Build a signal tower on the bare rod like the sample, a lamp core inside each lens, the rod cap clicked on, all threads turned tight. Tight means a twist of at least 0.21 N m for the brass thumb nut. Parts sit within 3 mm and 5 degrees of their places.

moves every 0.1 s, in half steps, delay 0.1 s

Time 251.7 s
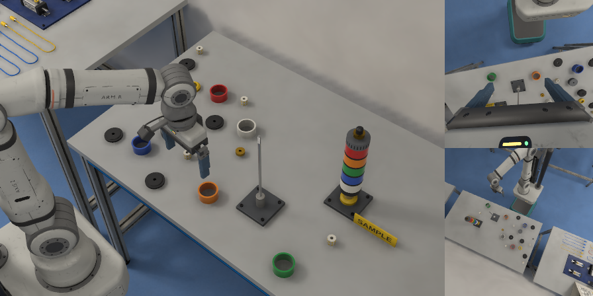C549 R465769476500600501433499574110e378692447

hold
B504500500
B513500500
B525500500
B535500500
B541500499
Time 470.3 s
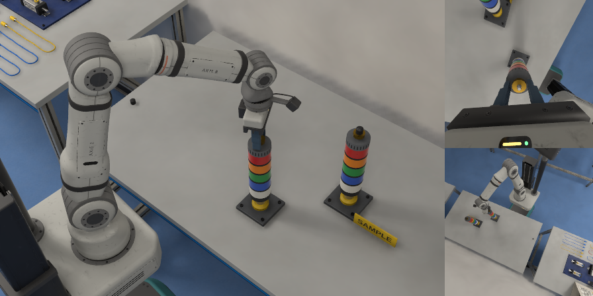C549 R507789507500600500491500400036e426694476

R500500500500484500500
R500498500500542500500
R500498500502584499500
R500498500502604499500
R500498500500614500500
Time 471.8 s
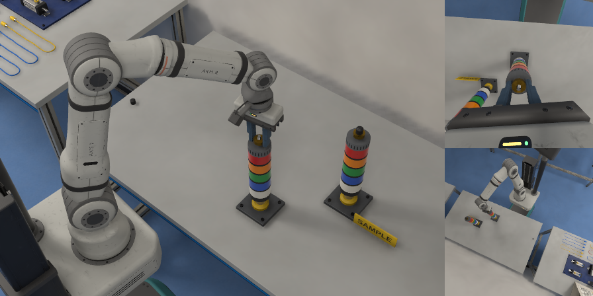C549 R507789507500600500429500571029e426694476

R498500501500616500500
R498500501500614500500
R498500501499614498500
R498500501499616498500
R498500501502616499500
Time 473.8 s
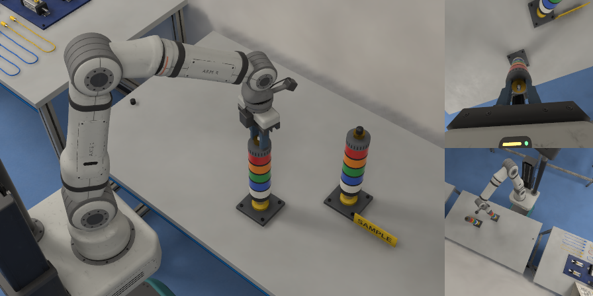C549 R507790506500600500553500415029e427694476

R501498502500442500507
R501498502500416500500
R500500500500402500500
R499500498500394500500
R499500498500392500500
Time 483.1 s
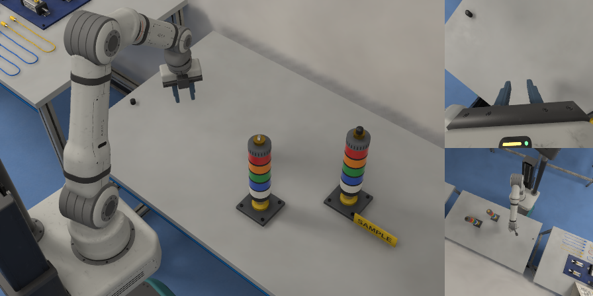C549 R451817576499600505598500521034e421701507

R426548564502492499500
R426548564500492500500
R426548564498492501500
R428548563498492501500
R428548563500492500500
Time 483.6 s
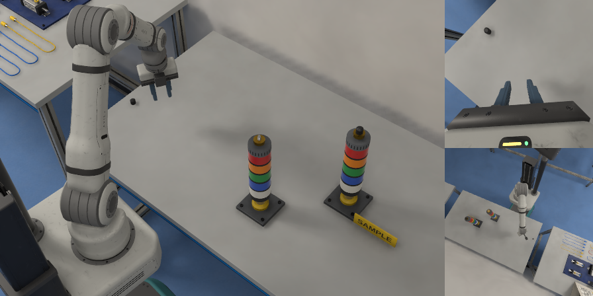C549 R432830593499600504596500528034e416710524

R428550563500492500500
R428550563497492499500
R429550561496492499500
R436544556497492499500
R446536547498494501500
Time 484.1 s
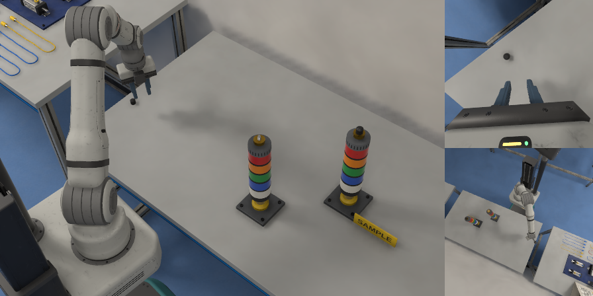C549 R413843609500600501594500535034e408723540

R460526534498496501500
R476518523500496500500
R487510513
R494504506500500500500
hold
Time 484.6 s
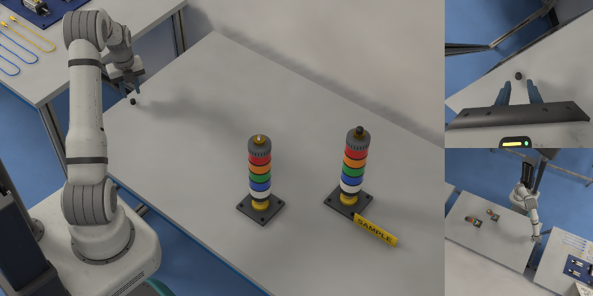C549 R405848616500600500593500538034e404729545

hold
R500500500
hold
hold
R500514500
R501530502
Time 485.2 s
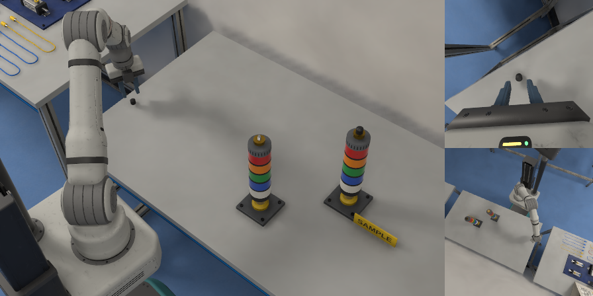C549 R405849616500600500593500538034e404729546

R501542502
R501540502
R500530500
R500516500
R499506498
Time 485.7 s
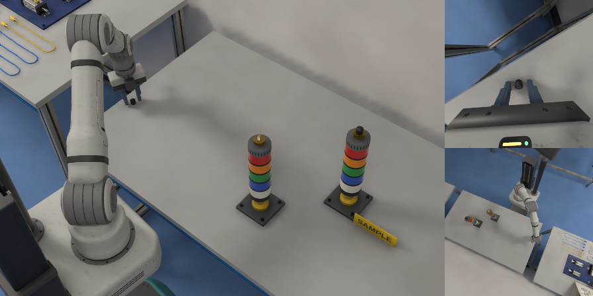C549 R405858617500600500593500538034e404734549

hold
R500500500
R500500500500498500474
hold
R500500500500500500500
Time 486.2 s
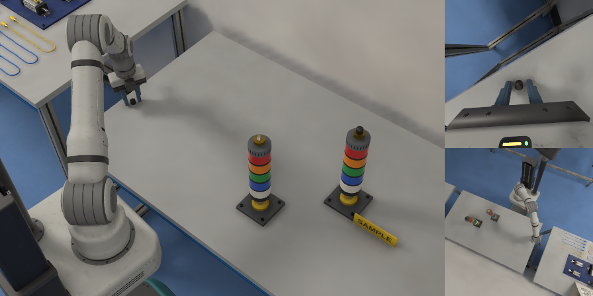C549 R405858617500600500592500538023e404734549

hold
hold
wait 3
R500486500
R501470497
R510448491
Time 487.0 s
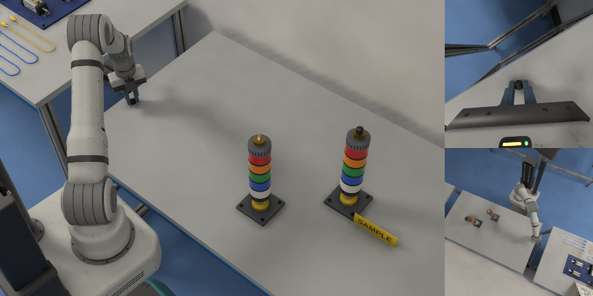C549 R405856617500600500593500538017e404733548

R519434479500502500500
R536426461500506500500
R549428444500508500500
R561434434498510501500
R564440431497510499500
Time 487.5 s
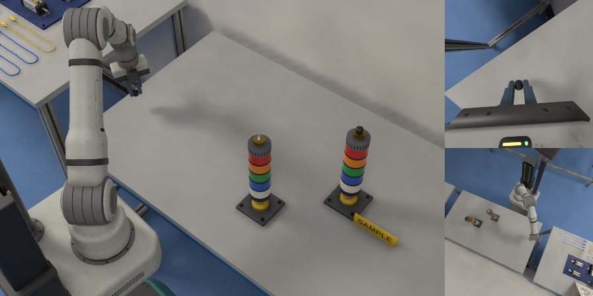C549 R415838606500600500594500533017e409718535

R566442431497510499500
R565442429500510500500
R565442429500510500500
R566440431499510498500
R565438433497510499500
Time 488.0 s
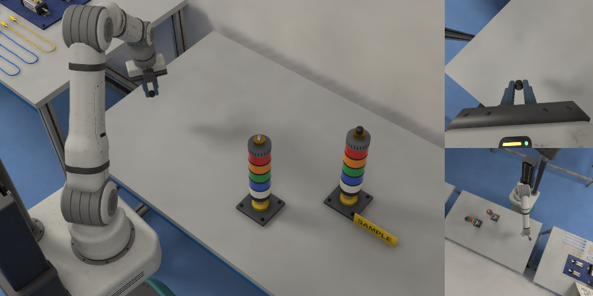C549 R430824589500600501597500525017e415705516

R563434436498512501500
R561430436498512501500
R560430437497510499500
R560430437499510498500
R562432438499510498500
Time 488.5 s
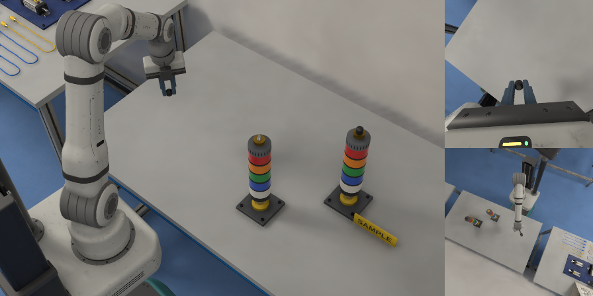C549 R447806572500600500599500516017e417697497

R563434436498510501500
R565438433498510501500
R568442430497510499500
R569448427499512498500
R570456425499512498500
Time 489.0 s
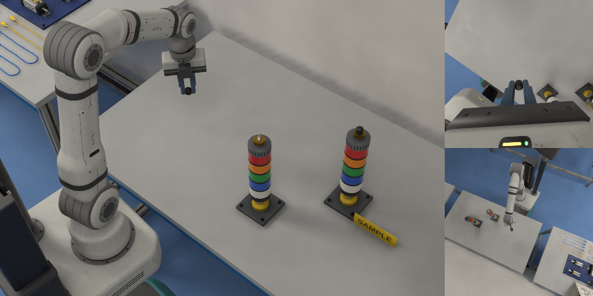C549 R463790554500600500600500507017e415693483

R572462424498510501500
R574468422498510501500
R574474422497510499500
R575480419499510498500
R574486417499510498500
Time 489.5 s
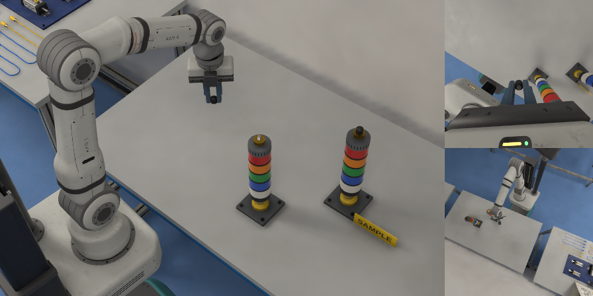C549 R482781534500600500600500497017e415692476

R576492417498510501500
R575498419498508501500
R569502427497508499500
R559504435499506498500
R545504452499504498500
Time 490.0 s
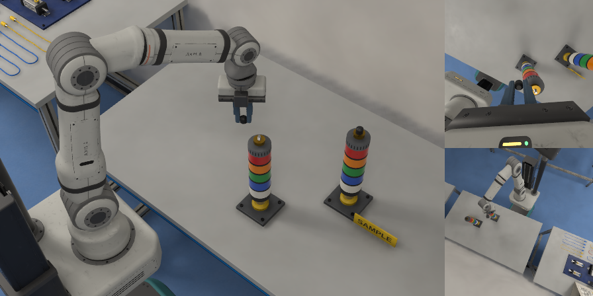C549 R500780513500600500599500489017e421693475

R533504466500504500500
R519502479
R511500488
hold
hold
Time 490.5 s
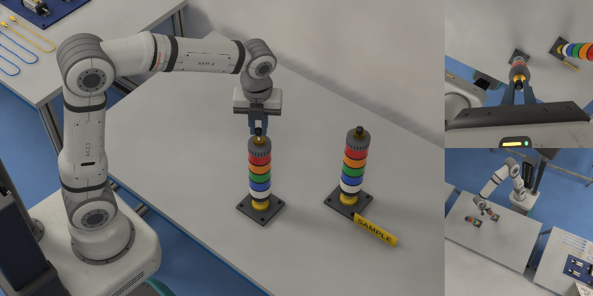C549 R507781506500600500599500487017e424694474

hold
hold
R500502500
R500506500
R500510500
R500512500
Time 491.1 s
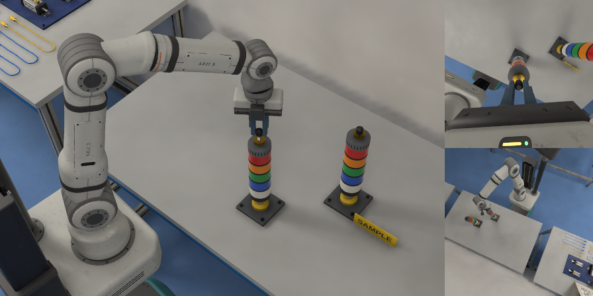C549 R507782506500600500599500487017e424694475

R500512500
R500510500
R498510501
R498512501
R500512500
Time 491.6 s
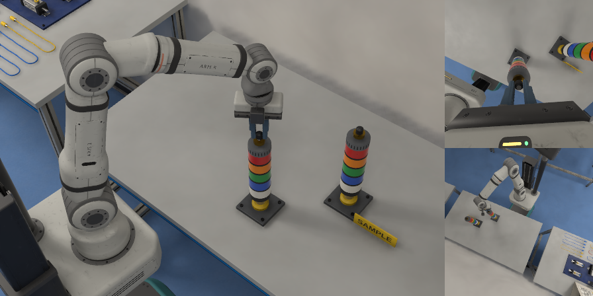C549 R507785506500600500599500487017e425694475

R500512500
R499514498
R499518498
R499520498
hold
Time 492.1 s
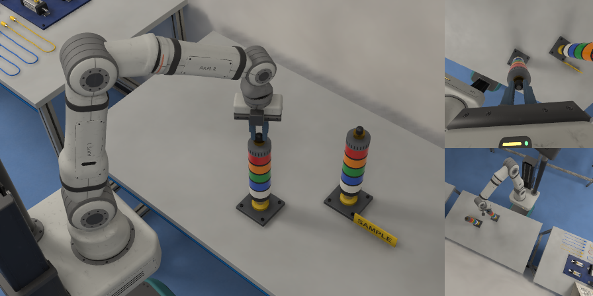C549 R507786506501600501599499487018e425694475

hold
R500514500498500501500
R500506500
R500498500
R500496500
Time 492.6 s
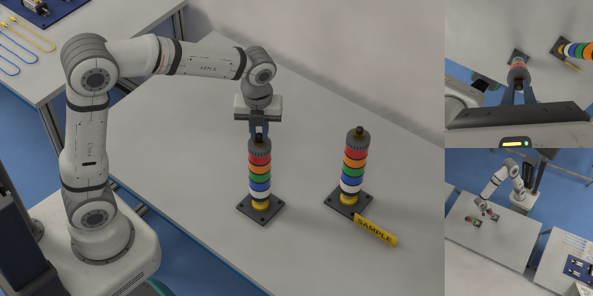C549 R507786506500600500599500487017e425694475

hold
hold
R500500500
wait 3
R500500500500500500519
hold
hold
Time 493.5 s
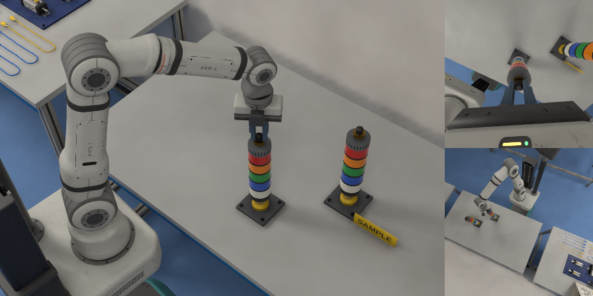C549 R507786506500600500599500487017e425694475

hold
hold
hold
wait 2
R500486500
R497470499
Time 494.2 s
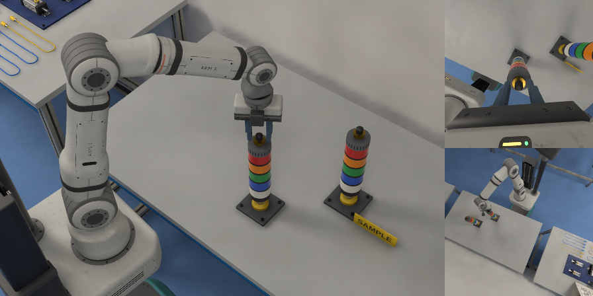C549 R507786506500600500599500487036e425694475

R488454495
R475448489500500500524
R454444481
R437444474
R431452474
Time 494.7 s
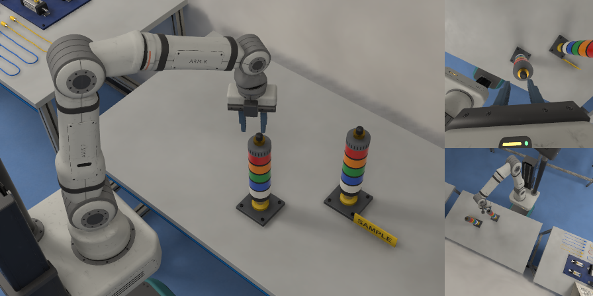C549 R500773504500600500599500487045e413692470

R438464476
R452478482
R466486486
R479492492
R488496495
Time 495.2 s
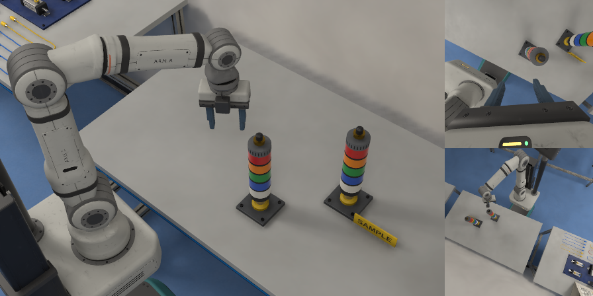C549 R487766499500600500599500487060e400692466

hold
hold
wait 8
R500498500
hold
hold
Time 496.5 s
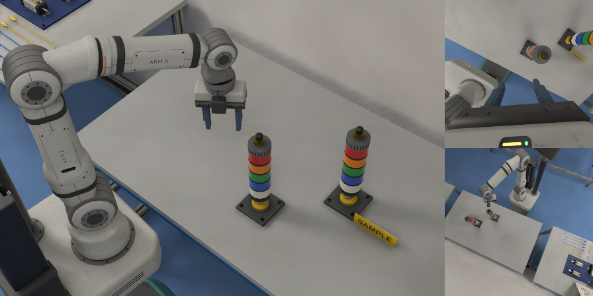C549 R486766498500600500599500487060e400692465

hold
hold
hold
hold
hold
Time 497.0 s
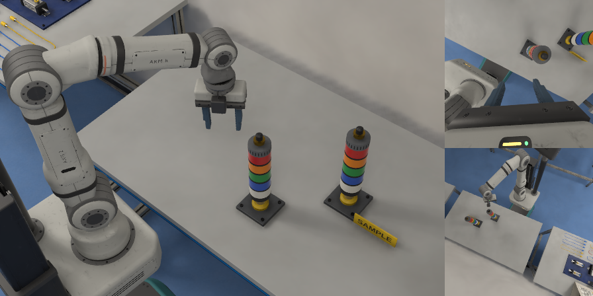C549 R486766498500600500599500487060e400692465

done
